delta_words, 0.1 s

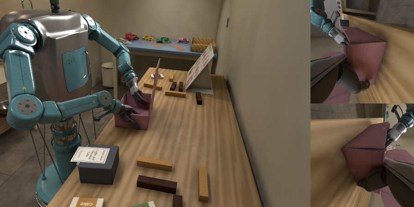R -56 551 835, 66 71 -25, 28 7 96, 4, tips 12 45 123, 21 63 123, 4 65 123. L -29 533 1068, 72 69 -1, 7 -5 100, 23, tips 16 -32 123, 20 -72 125, 4 -67 126. Base. Camera 576, 2 46 89, 100 -5 0

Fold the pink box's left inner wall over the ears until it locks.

R right 1 down 6 near 3 ccw 1 tipright 2 close 4t508532481i499487496m500492497 L right 2 down 7 away 6 tipaway 1 ccw 1 close 18t500496499i500503500m500506498 B500500500
